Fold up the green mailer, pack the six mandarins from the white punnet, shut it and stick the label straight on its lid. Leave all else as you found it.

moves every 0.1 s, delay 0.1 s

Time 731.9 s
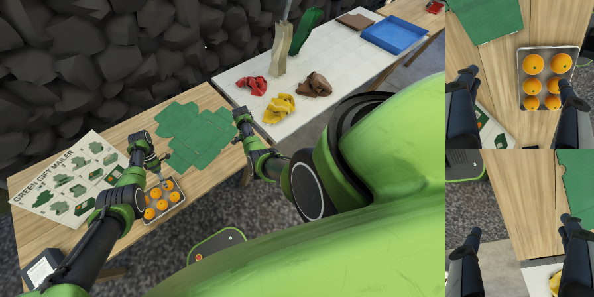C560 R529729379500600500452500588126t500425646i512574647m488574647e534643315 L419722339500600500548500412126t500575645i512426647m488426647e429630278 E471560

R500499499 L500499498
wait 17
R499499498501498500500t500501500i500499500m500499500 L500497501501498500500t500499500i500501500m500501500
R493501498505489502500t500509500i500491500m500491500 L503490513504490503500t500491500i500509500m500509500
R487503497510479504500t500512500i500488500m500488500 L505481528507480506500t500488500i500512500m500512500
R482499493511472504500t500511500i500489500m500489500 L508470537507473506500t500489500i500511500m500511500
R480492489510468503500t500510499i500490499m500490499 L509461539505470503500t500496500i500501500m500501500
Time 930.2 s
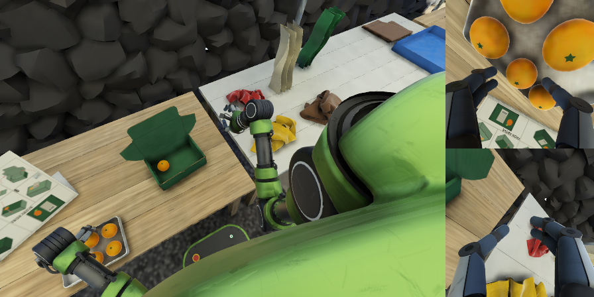C560 R503661384462555574532432566034t500474646i512525646m488525647e541655277 L365706260481591538468530410073t500546645i512455646m488455646e455654210 E471560

hold
hold
hold
hold
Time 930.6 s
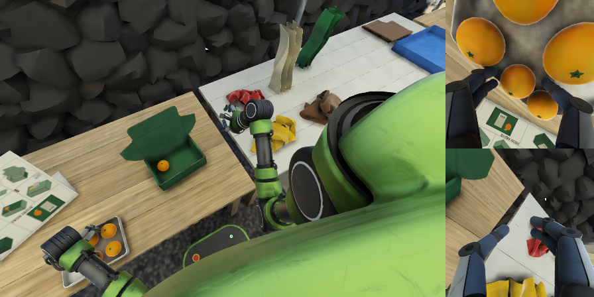C560 R503661384462555574532432566034t500474646i512525646m488525647e540655277 L364708260480591537468530410073t500545645i512455646m488455646e454654211 E471560

Lt500495500i500505500m500506500
Lt500487500i500512500m500512500
Li500512500m500512500
Lt500488500i500512500m500512500
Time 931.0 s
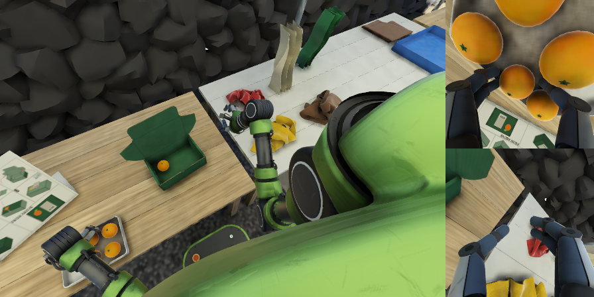C560 R503661384462555574532432566034t500474646i512525646m488525647e540655277 L364709260480591537468530410059t500538645i512462646m488462646e454654211 E471560

Lt500502500i500512500m500503500
Lt500498500i500501500
Lt500494499i500502499m500504499
Lt500488498i500503499m500506499
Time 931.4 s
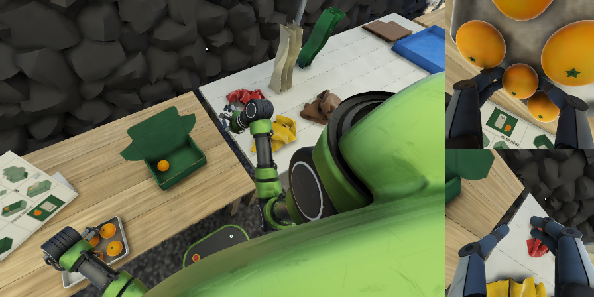C560 R503661384462555574532432566034t500474646i512525646m488525647e540655277 L364709260480591537468530410052t500536645i512467647m488466647e455654210 E471560

Li500505499
Lt500489498i500507499m500508499
L501496499i500508499
L501483498
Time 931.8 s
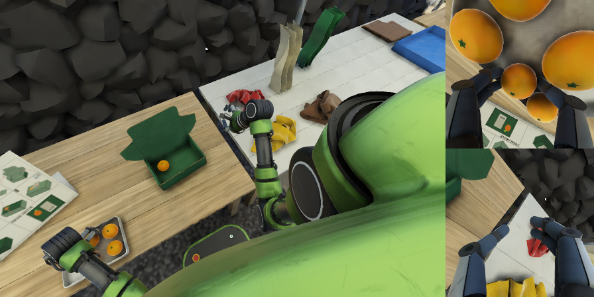C560 R503661384462555574532432566034t500474646i512525646m488525647e541655277 L364709260480591538468530410050t500533645i512466647m488466646e455654210 E471560

L502469497m500509499
L502460496
L505459500500502500500
L515466514501508499500
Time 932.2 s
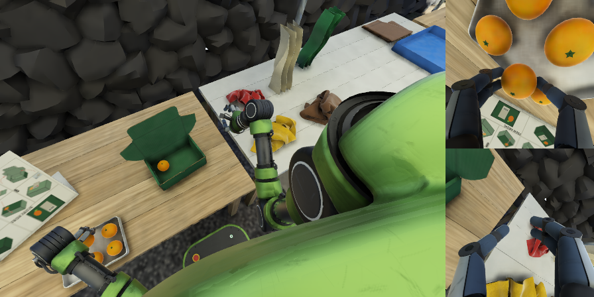C560 R503661384462555574532432566034t500474646i512525646m488525647e541655277 L365698259480591538468530410049t500533645i512467647m488466647e455654210 E471560

L526474531501515498500
L536482544500520498500
L540487550499523499500
L542491552499523500500
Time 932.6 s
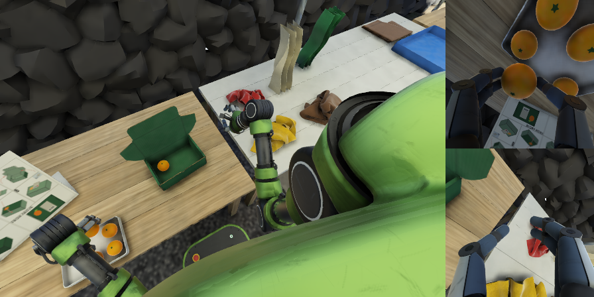C560 R503661384463555574532432566034t500474646i512525646m488525647e541655277 L376689273490591540450531419049t500533645i512467647m488466647e453654209 E471560

L542494553499524500500
L542495553499523501500
L542495554498523501500
L543495553499522501500
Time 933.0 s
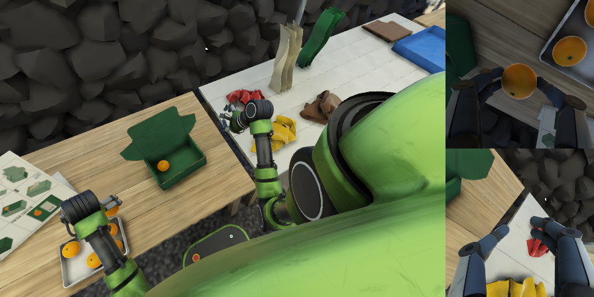C560 R503661384463555574532432566034t500474646i512525646m488525647e540655277 L389687290499592540431528433049t500533645i512467647m488466647e449655210 E471560

L544494553499522501500
L544494552499522501500
L544494552499522501500
L544494553499521501500
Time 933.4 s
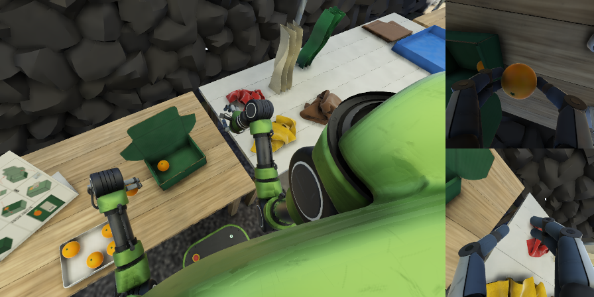C560 R503661384463555574532432566034t500474646i512525646m488525647e541655276 L405685309508593537415526454049t500533645i512467647m488466647e444655218 E471560

L544494553499520501500
L544497552498518502500
L544501552498518502500
L544504552498517502500
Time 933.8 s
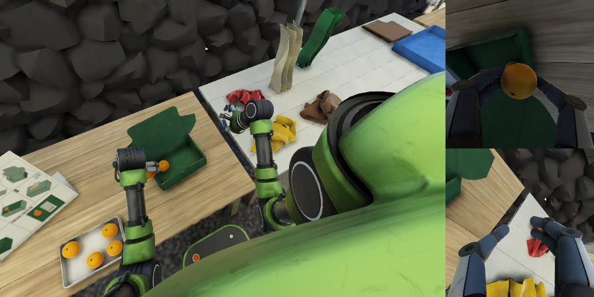C560 R503661384463555574532432566034t500474646i512525646m488525647e541655276 L421684328514594531406523475049t500533645i512467647m488466647e442654231 E471560

L543505552498517502500
L542505553498516503500
L541504553499516503500
L541504553500516504500
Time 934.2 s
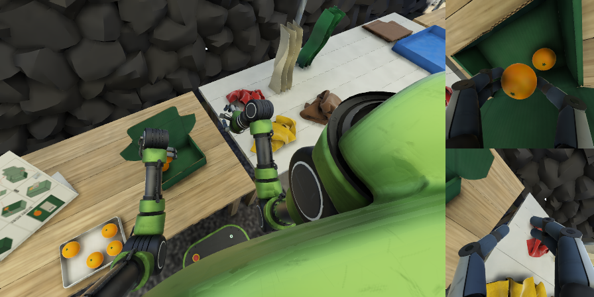C560 R503661384463555574532432566034t500474646i512525646m488525647e540655276 L439687350517596524402518497049t500533645i512467647m488466647e445648252 E471560

L538505548501514503500
L528511534501510502500
L515518519501505501500
L506525507
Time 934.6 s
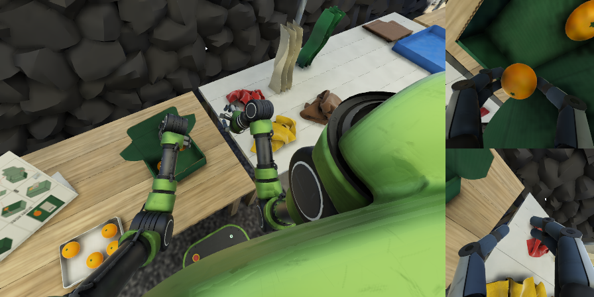C560 R503661383462555574532432566034t500474646i512525646m488525647e540655276 L450691363517596522402515510049t500533645i512467647m488466647e449642263 E471560

L501527502
L500528500501500500500
L500528500
L501528500
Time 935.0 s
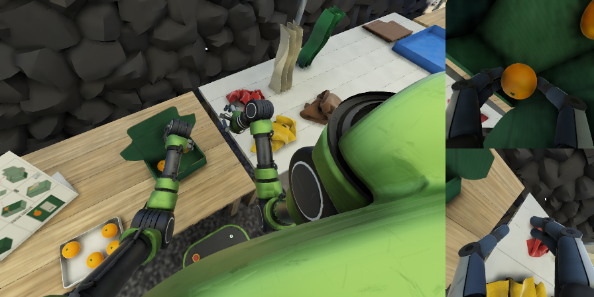C560 R503661384462555574532432566034t500474646i512525646m488525647e540655276 L450701365517596522402515511049t500533645i512467647m488466647e449642264 E471560

L501525500
L501516499
L500507499
hold
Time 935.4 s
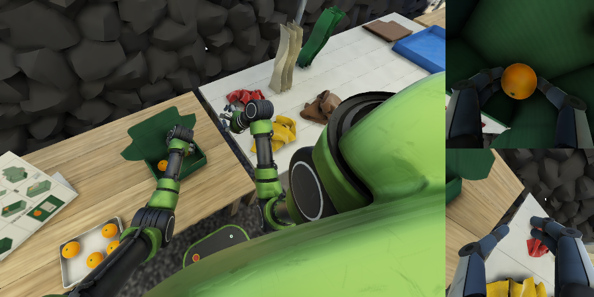C560 R503661384462555574532432566034t500474646i512525646m488525647e540655276 L451708365517596522402515511049t500533645i512467647m488466647e450641265 E471560

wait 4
L499498499
hold
hold
hold
Lt500494499i500505499m500506499
Lt500498500i500502500m500502500
Lt500501500i500499500m500499500
Lt500502500i500498500m500498500
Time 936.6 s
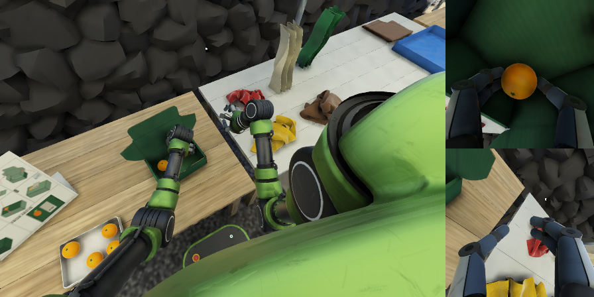C560 R503661384462555574532432566034t500474646i512525646m488525647e540655276 L450708365517596522402515511051t500534645i512466647m488465647e450641265 E471560

Lt500503500i500496500m500496500
Li500497500m500497500
hold
Lm500497500
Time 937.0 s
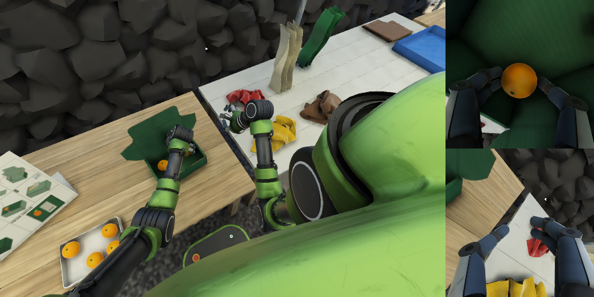C560 R503661384462555574532432566034t500474646i512525646m488525647e540655276 L450708365517596522402515511056t500536645i512463647m488463647e450641265 E471560

L499496498t500501500
L499485498m500497500
L499472497
L498464497m500499500
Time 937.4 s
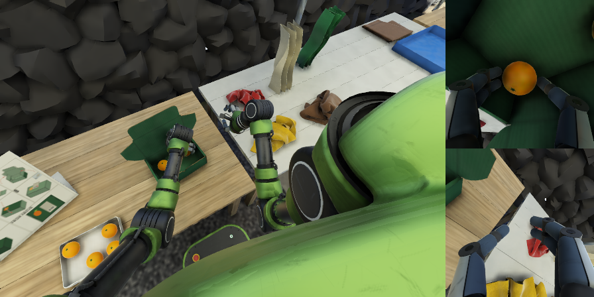C560 R503661384462555574532432566034t500474646i512525646m488525647e540655276 L450703365517596522402515511058t500537645i512463647m488461647e449642264 E471560

L498462496t500501500m500501500
L498461497
L498464497
L499476498m500501500
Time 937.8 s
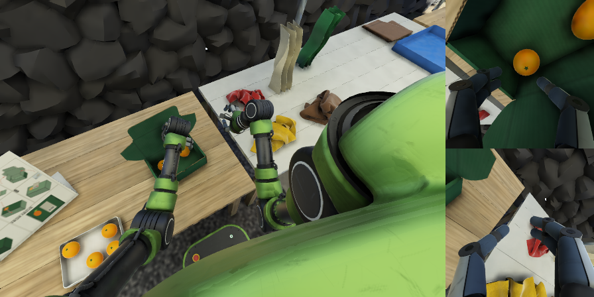C560 R503661384462555574532432566034t500474646i512525646m488525647e540655276 L450690364517596523402515511059t500538645i512463647m488462647e449642263 E471560

hold
L500497499
hold
hold
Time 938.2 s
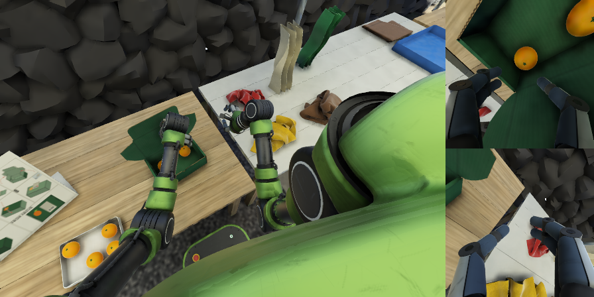C560 R503661384462555574532432566034t500474646i512525646m488525647e540655276 L450687364517596522402515511058t500538645i512463647m488462647e449642264 E471560

L484498478498495503500t500503501i500498500m500498500
L467497458496490505500t500508501i500492500m500493500
L453497445495488507500t500508500
L448497445494488507500
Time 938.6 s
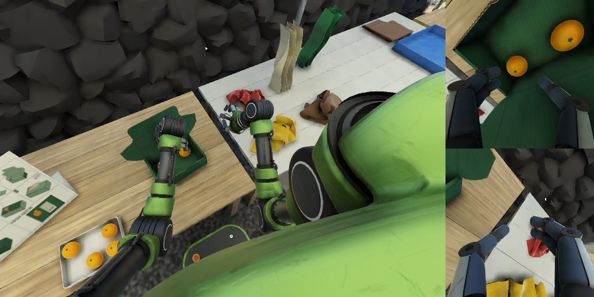C560 R503661383462555574532432566034t500474646i512525646m488525647e540655276 L442687355512597521401511503067t500542646i512459647m488459647e448644259 E471560

L445499447493489508500
L444500449492489508500
L445500449491488508500
L446500448492487508500
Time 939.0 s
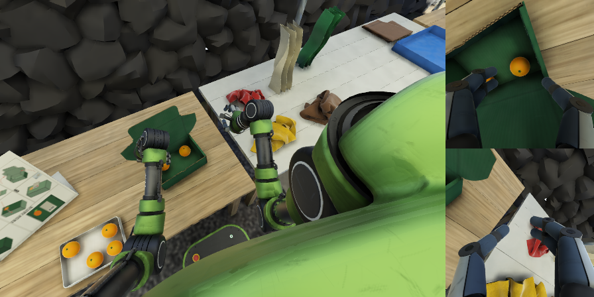C560 R503661384462555574532432566034t500474646i512525646m488525647e540655276 L420687334499599512401500487074t500546645i512455647m488455647e443650246 E471560

L447501447492488508500
L447502446493489507500
L448503445492489507500
L448504445492489506500
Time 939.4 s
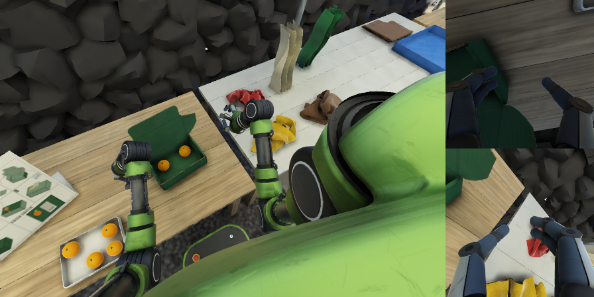C560 R503661384462555574532432566034t500474646i512525646m488525647e540655276 L401687315489599502404490473074t500546645i512455647m488455647e440653236 E471560

L449505445491489506500
L450504445492490506500
L451503444492490506500
L452502443492490506500
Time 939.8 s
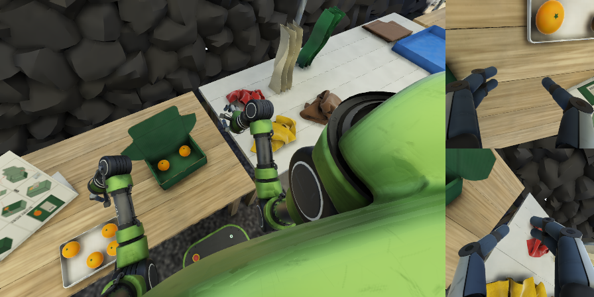C560 R503661384462555574532432566034t500474646i512525646m488525647e541655276 L385689298484598492409482464074t500546645i512455647m488455647e440654230 E471560

L452501442492489506500
L453501442492488505500
L453501442492488505500
L453502442492488504500
